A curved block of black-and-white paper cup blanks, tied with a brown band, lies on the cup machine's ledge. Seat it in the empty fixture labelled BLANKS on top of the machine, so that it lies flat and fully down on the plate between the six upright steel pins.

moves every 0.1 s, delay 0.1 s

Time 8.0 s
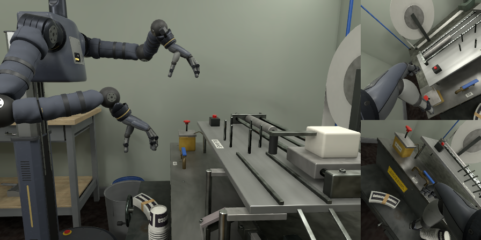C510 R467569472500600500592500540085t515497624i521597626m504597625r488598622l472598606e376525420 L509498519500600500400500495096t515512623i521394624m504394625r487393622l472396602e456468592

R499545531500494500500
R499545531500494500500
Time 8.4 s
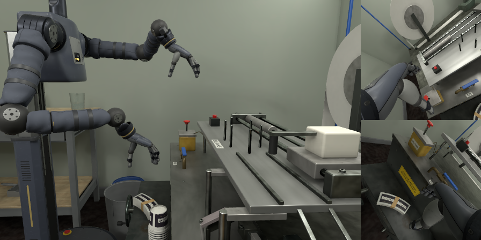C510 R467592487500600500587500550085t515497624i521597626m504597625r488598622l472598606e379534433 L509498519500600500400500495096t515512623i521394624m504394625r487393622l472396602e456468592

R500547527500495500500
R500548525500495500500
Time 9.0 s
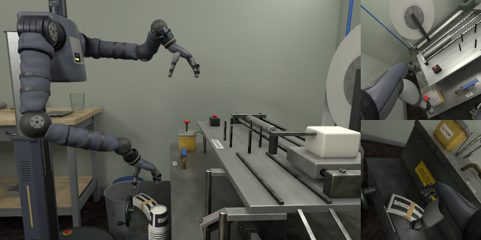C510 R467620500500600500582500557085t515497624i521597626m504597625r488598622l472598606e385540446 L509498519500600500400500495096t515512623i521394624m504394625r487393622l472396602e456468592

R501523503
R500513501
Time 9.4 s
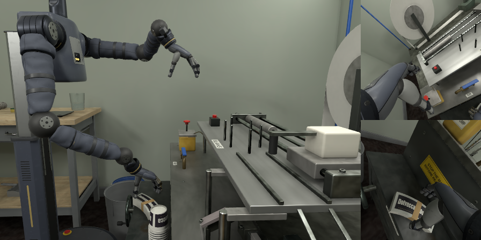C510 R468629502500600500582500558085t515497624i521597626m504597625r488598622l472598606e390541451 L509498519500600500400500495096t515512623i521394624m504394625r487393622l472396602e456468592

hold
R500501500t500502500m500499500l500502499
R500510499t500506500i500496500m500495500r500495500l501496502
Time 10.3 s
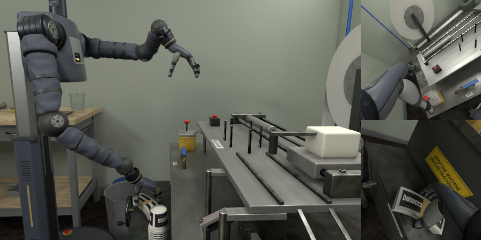C510 R468640501500600500582500558071t515506625i521592626m504591625r488592622l472594608e397541455 L509498519500600500400500495096t515512623i521394624m504394625r487393622l472396602e456468592

hold
R500500500
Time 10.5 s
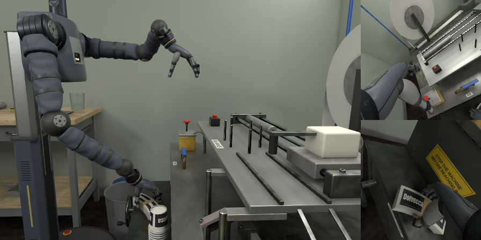C510 R468641501500600500582500558072t515504625i521591626m504591625r488592622l472593608e397541455 L509498519500600500400500495096t515512623i521394624m504394625r487393622l472396602e456468592

hold
Rt500503500i500497500m500496500r500496500l500496501
Rt500512500i500490500m500488500r500488500l500489501
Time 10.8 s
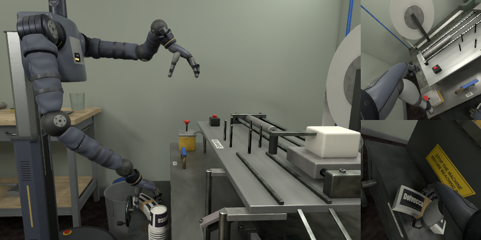C510 R468641501500600500582500558072t515503624i521591626m504591625r488591622l472593608e397541456 L509498519500600500400500495096t515512623i521394624m504394625r487393622l472396602e456468592

Ri500490500m500488500r500488500l500488501
Rt500511500i500490500m500489500r500489500l500495500
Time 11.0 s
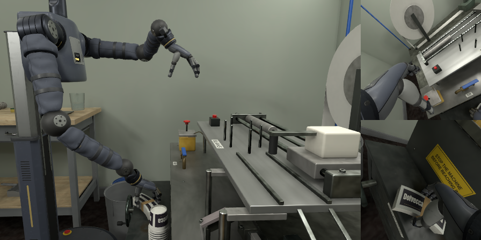C510 R468641501500600500582500558056t515511625i521583626m504582625r488582622l473583609e397541456 L509498519500600500400500495096t515512623i521394624m504394625r487393622l472396602e456468592

Rt500503500i500500499m500499500r500499500l500498500
Rt500515498i500496499m500498499r500499500
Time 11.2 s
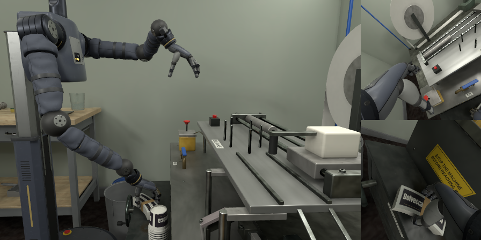C510 R468641501500600500582500558055t516510625i521581626m504581626r487580622l473582609e397541456 L509498519500600500400500495096t515512623i521394624m504394625r487393622l472396602e456468592

Rt501526496i500491499m500495499r500498499
Rt501529494i500488499m500492498
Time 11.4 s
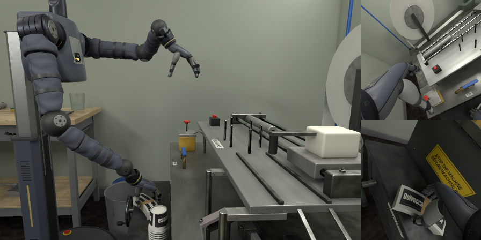C510 R468641501500600500582500558054t516513624i521582625m504582625r487581622l473581609e397541456 L509498519500600500400500495096t515512623i521394624m504394625r487393622l472396602e456468592

R500498500t501529494i500484498m500488498r500496499l500499500
R500490501t500529494i500483498l500496500
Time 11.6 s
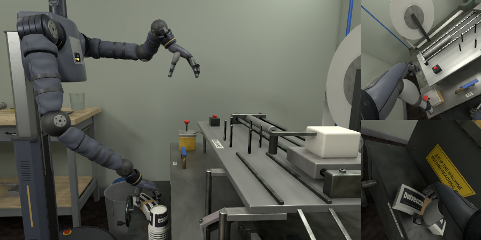C510 R468641501500600500582500558053t516514624i521582625m504582625r487582621l472581609e397541455 L509498519500600500400500495096t515512623i521394624m504394625r487393622l472396602e456469592

R500480500r501496500
R500466499r501496500l500498500
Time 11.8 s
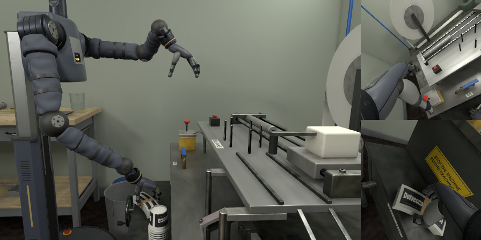C510 R468637501500600500582500558053t516513625i521581625m504581625r487581621l472579609e394541454 L509498519500600500400500495096t515512623i521394624m504394625r487393622l472396602e456469592

R500454498
R501447497e479497482
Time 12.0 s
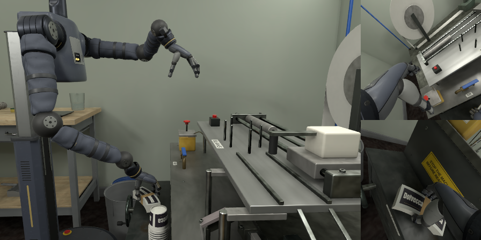C510 R468627501500600500582500558053t516513625i521581625m504581625r488581622l472579609e389541450 L509498519500600500400500495096t515512623i521394624m504394625r487393622l472396602e456468592

R502446496e484496483
R503445495
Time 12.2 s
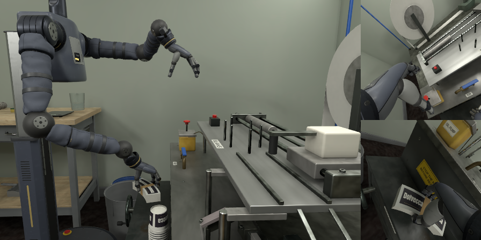C510 R468616500500600500582500558053t516513625i521581625m504581625r488581622l472579609e385540446 L509498519500600500400500495096t515512623i521394624m504394625r487393622l472396602e456468592

R504445494500501500500
R505445492500503500500t499530493i499485498m501489498l501498500
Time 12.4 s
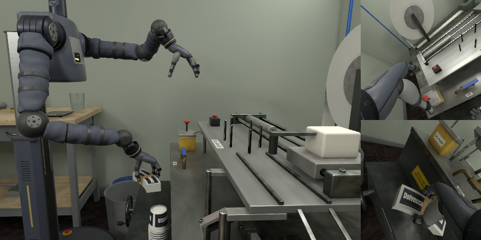C510 R469604499500600500582500557053t516513625i521581625m504581625r488581622l472579609e384539442 L509498519500600500400500495096t515512623i521394624m504394625r487393622l472396602e456468592

R506446490500504500500
R507447488500505500500
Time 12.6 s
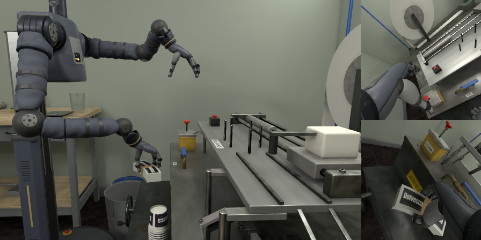C510 R470595497500600500583500555053t516513625i521581625m504581625r488581622l473579609e384538441 L509498519500600500400500495096t515512623i521394624m504394625r487393622l472396602e456468592

R509447487500506500500
R512448484500506501500
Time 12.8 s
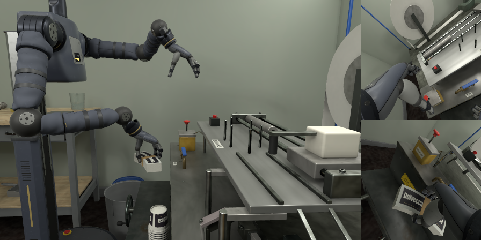C510 R472581493501600500586500551053t516513625i521581625m504581625r488581622l473579609e385536437 L509498519500600500400500495096t515512623i521394624m504394625r487393622l472396602e456468592

R514450481500506501500
R516452478500507500500
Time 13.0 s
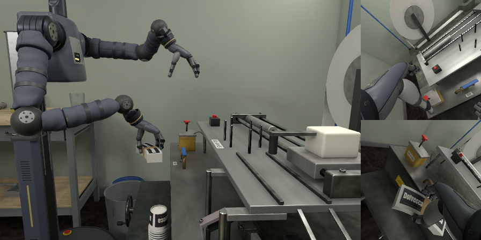C510 R475570489500600500588500547053t516513625i521581625m504581625r488581622l473579609e388535434 L509498519500600500400500495096t515512623i521394624m504394625r487393622l472396602e456468592

R518454477500508500500t498530493l500498500
R521455475500508500500
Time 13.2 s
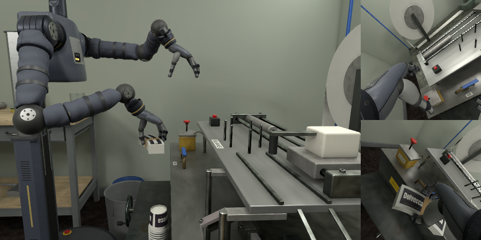C510 R479560484500600500591500541053t516513625i521581625m504581625r488581622l473579609e392533432 L509498519500600500400500495096t515512623i521394624m504394625r487393622l472396602e456468592

R523457474500507500500
R525460472500507500500
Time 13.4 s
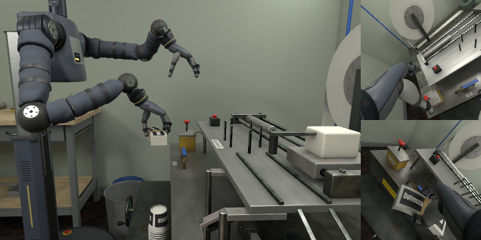C510 R483551478500600500593500536053t516513624i521581625m504581625r488581622l472579609e397530430 L509498519500600500400500495096t515512623i521394624m504394625r487393622l472396602e456468592

R528463472500507500500
R531465471500508500500
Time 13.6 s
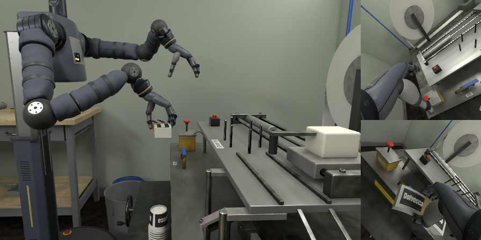C510 R489543472500600500595500531053t516513624i521581625m504581625r488581622l472579609e403528429 L509498519500600500400500495096t515512623i521394624m504394625r487393622l472396602e456468592

R533467470500508500500
R536471470499507500500
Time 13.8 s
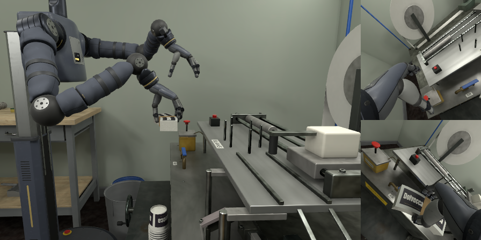C510 R496536466500600500597500525053t516513624i521581625m504581625r488581622l472579609e410524428 L509498519500600500400500495096t515512623i521394624m504394625r487393622l472396602e456468592

R539474471499507500500
R542478473500507500500
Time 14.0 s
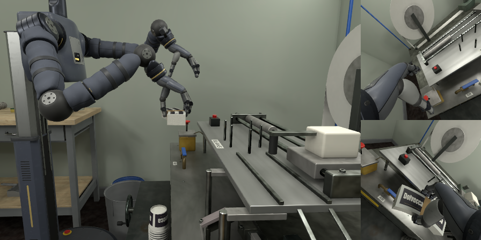C510 R505530459499600500598501520053t516513624i521581625m504581625r488581622l472579609e417520428 L509498519500600500400500495096t515512623i521394624m504394625r487393622l472396602e456468592

R545482475500507499500
R548487477499507499500
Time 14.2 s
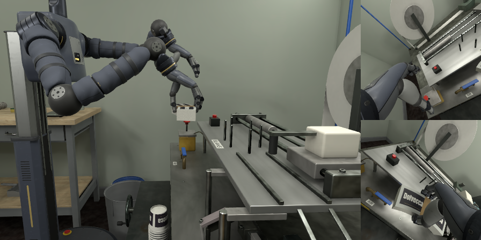C510 R512527455499600500599501516053t516513624i521581625m504581625r488581622l472579609e421518428 L509498519500600500400500495096t515512623i521394624m504394625r487393622l472396602e456468592

R550490479499506499500
R551494482500505499500t497530493i500485498
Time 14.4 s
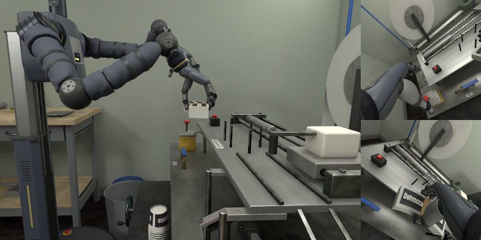C510 R525524449499600500599501510053t516513624i521581625m504581625r488581622l472579609e432511431 L509498519500600500400500495096t515512623i521394624m504394625r487393622l472396602e456468592

R552498484500505499500
R551501488
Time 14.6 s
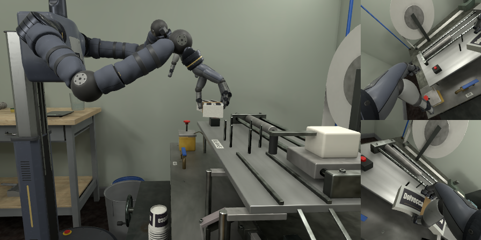C510 R536523445499600501600501507053t514513624i521580625m504581625r488581622l472579609e439505435 L509498519500600500400500495096t515512623i521394624m504394625r487393622l472396602e456468592

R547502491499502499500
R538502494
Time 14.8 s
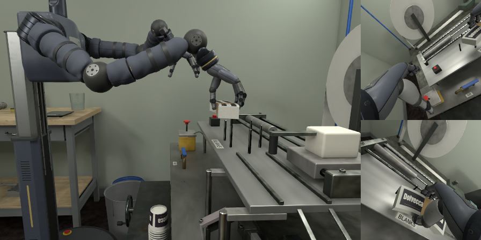C510 R547524443499600501600501505053t514513624i521580625m504581625r488581622l472579609e447497440 L509498519500600500400500495096t515512623i521394624m504394625r487393622l472396602e456468592

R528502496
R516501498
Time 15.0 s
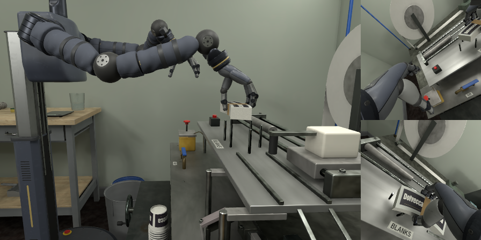C510 R552524442499600501600501505053t514513624i521580625m504581625r488581622l472579609e450494442 L509498519500600500400500495096t515512623i521394624m504394625r487393622l472396602e456468592

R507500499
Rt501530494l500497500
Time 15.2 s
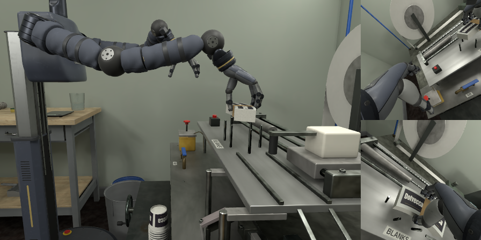C510 R555524441500600500600500505025t512532621i521570624m504574624r488578621l473577609e453488445 L509498519500600500400500495096t515512623i521394624m504394625r487393622l472396602e456468592

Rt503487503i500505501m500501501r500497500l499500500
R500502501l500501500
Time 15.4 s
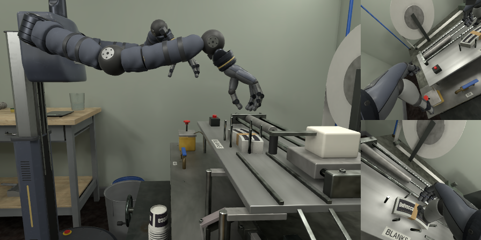C510 R555524441500600500600500505017t514537620i521568624m505571624r488577621l473576609e453488445 L508498519500600500400500495096t515512623i521394624m504394625r487393622l472396602e456468592

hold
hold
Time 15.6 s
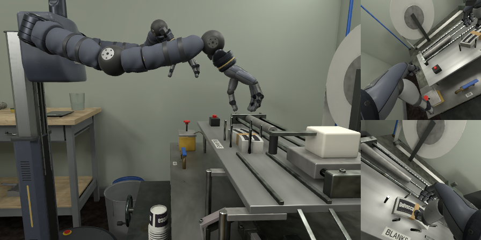C510 R555525441500600500600500505039t515521624i521575625m504574625r488576621l473578609e453489445 L509498519500600500400500495096t515512623i521394624m504394625r487393622l472396602e456468592

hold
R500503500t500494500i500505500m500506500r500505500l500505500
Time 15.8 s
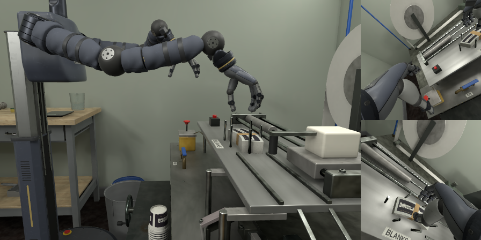C510 R555525441500600500600500505041t515519624i521575625m504575625r488575621l473578609e453489445 L509498519500600500400500495096t515512623i521394624m504394625r487393622l472396602e456468592

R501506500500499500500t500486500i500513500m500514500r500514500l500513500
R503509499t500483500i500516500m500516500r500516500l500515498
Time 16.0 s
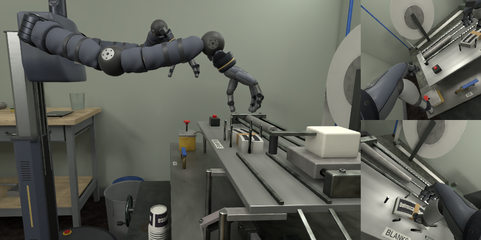C510 R555526441500600500600500506052t515513624i521581625m504581625r488581622l473584609e453489446 L509498519500600500400500495096t515512623i521394624m504394625r487393622l472396602e456468592

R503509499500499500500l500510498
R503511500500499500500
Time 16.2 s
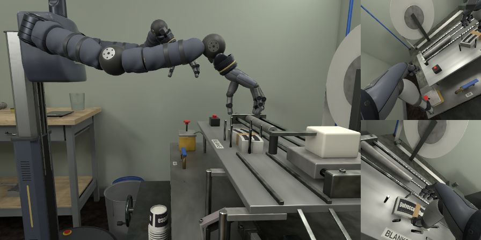C510 R556527441500600500600500506070t515505624i521589625m504589625r488590622l473592608e453488446 L509498519500600500400500495096t515512623i521394624m504394625r487393622l472396602e456468592

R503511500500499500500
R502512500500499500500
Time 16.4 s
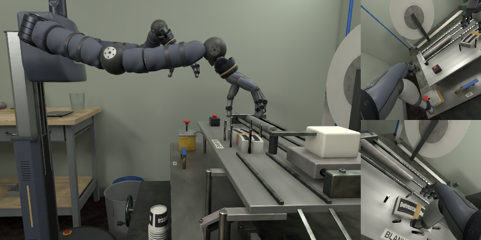C510 R557531441500600500600500507076t515501624i521592625m504592625r488592621l473594607e454487448 L509498519500600500400500495096t515512623i521394624m504394625r487393622l472396602e456468592

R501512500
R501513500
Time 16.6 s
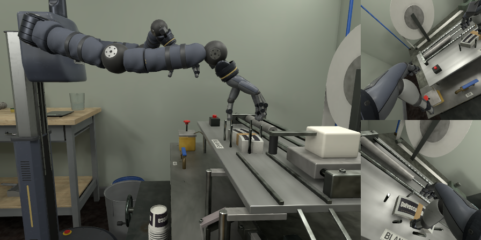C510 R557533441500600500600500508076t515501624i521592625m504592625r488592621l473594607e455487448 L509498519500600500400500495096t515512623i521394624m504394625r487393622l472396602e456468592

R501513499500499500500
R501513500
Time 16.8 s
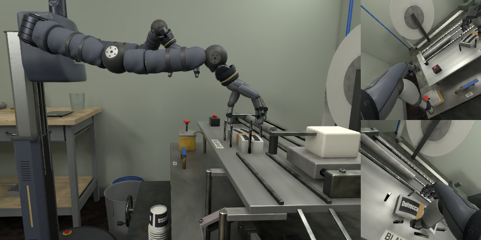C510 R557536441500600500600500508076t515501624i521592625m504592625r488592621l473594607e455486449 L509498519500600500400500495096t515512623i521394624m504394625r487393622l472396602e456468592

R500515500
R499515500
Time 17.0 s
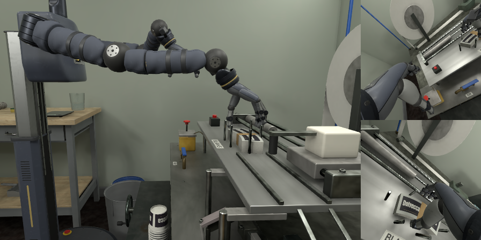C510 R557539441500600500600500509076t515501624i521592625m504592625r488592621l473594607e456485450 L509498519500600500400500495096t515512623i521394624m504394625r487393622l472396602e456468592

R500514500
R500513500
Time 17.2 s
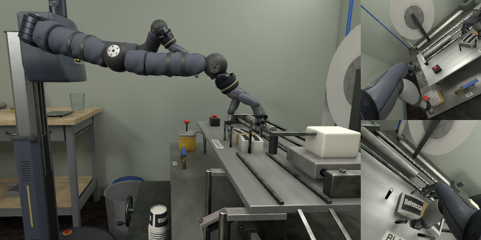C510 R557542441500600500600500509076t515501624i521592625m504592625r488592621l473594607e456485450 L509498519500600500400500495096t515512623i521394624m504394625r487393622l472396602e456468592

R500511500
R499509501
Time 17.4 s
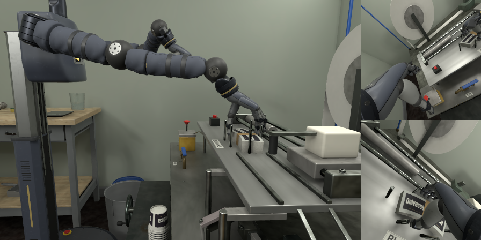C510 R557545441500600500600500509076t515501624i521592625m504592625r488592621l473594607e457482452 L509498519500600500400500495096t515512623i521394624m504394625r487393622l472396602e456468592

R499506501
Re497506499
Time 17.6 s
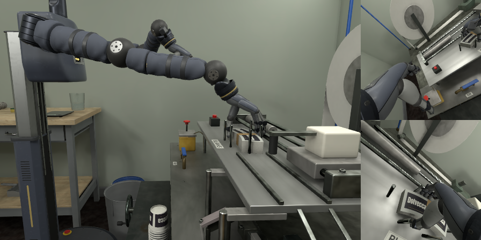C510 R557546441500600500600500509076t515501624i521592625m504592625r488592621l473594607e457482453 L509498519500600500400500495096t515512623i521394624m504394625r487393622l472396602e456468592

hold
R500501500
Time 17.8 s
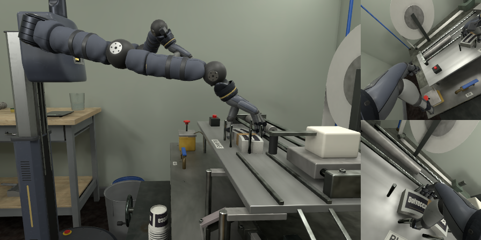C510 R557547441500600500600500509076t515501624i521592625m505591625r488592621l473594607e457483452 L508498519500600500400500495096t515512623i521394624m504394625r487393622l472396602e456469592

Rm499501500
Rm499502500
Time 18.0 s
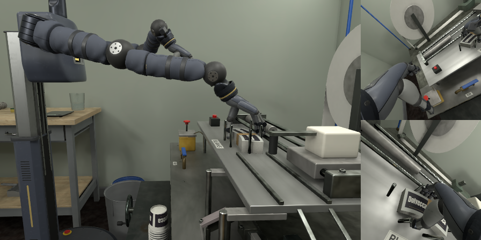C510 R557547441500600500600500508076t515501624i521592625m504591625r488592621l473594607e457483453 L508498519500600500400500495096t515512623i521394624m504394625r487393622l472396602e456469592

Rt500505500i500495500m500496500r500496500l500496501
Rt500513500i500487500m500488500r500488500l500489502
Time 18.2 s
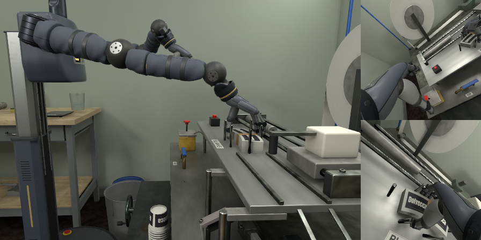C510 R557547441500600500600500509075t515501624i521592625m504591625r488592621l473594607e457483453 L508498519500600500400500495096t515512623i521394624m504394625r487393622l472396602e456469592

Rt500513500i500487500m500488500r500488500l500489501
Rt500512500i500489500m500489500r500488500
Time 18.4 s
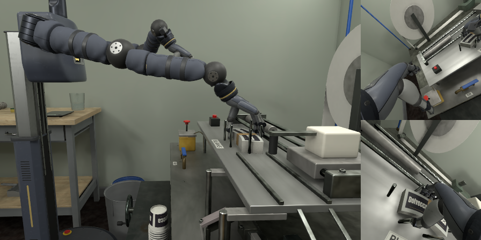C510 R557547441500600500600500509056t515510624i521581625m504582625r488583621l473584609e457483453 L509498519500600500400500495096t515512623i521394624m504394625r487393622l472396602e456469592

Rt500499500i500499500m500501500r499500500l500495500
Rt501511500i500497500m500498500r500499500l499496500
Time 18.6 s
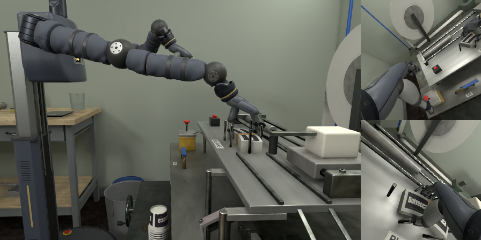C510 R557547441500600500600500509055t515509624i521579625m504580626r488580622l473581609e457482453 L509498519500600500400500495096t515512623i521394624m504394625r487393622l472396602e456469592

Rt501523497i500492499m500496499r500498500
Rt502531494i500486498m500492498l500498500
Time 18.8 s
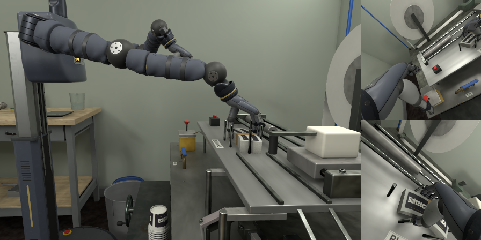C510 R557547441500600500600500509054t516512625i521580625m504581626r487581622l472579609e457482453 L509498519500600500400500495096t515512623i521394624m504394625r487393622l472396602e456469592

R500499500t501529494i500485498m500492498r500496500l501497500
R500497500500501500500t500529494i500483497m501489498
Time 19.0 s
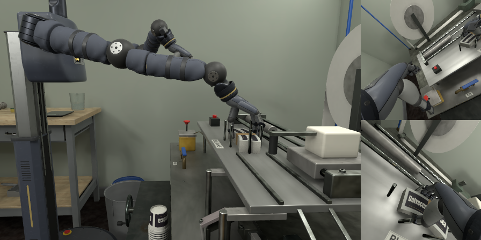C510 R557547441500600500600500509052t516513624i521580625m504581625r487581622l473579609e457482453 L509498519500600500400500495096t515512623i521394624m504394625r487393622l472396602e456469592

R499495501i500482497
R497496502500501500500t499529494r501496499l500497500
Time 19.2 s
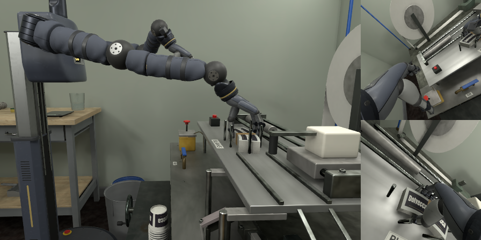C510 R557546441500600500600500508052t516513625i521579625m504580625r487580622l473578609e456485452 L509498519500600500400500495096t515512623i521394624m504394625r487393622l472396602e456469592

R495499503500501500500m500490498
R496501503
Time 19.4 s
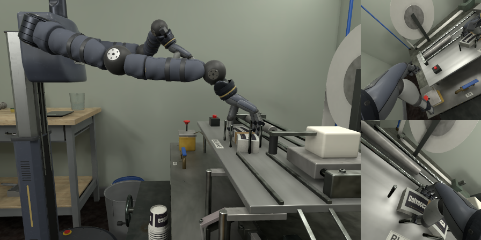C510 R556546442500600500600500507052t516512625i521579625m504580626r488580622l473578609e455488451 L509498519500600500400500495096t515512623i521394624m504394625r487393622l472396602e456469592

R496503504500501500500
R498504503500502500500
